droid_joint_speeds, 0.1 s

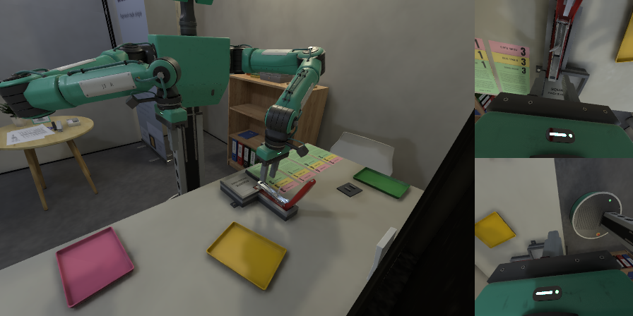R joints 77 48 -71 115 86 -102 144, 521 -213 1073, 0 0 -100, -98 -20 0, 0. L joints 95 18 -113 79 104 -72 67, 641 62 958, -9 -2 -100, 18 -98 0, 36. Torso joints 708. Base. Camera 1116 -330 1361, -76 43 -49, 48 88 4

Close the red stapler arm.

[0.00, 0.00, 0.00, 0.00, 0.00, 0.00, 0.00, 1.00, 0.13, 0.04, -0.04, 0.15, -0.20, 0.12, 0.16, 0.68, 0.002, 0.000, 0.000, 0.00]
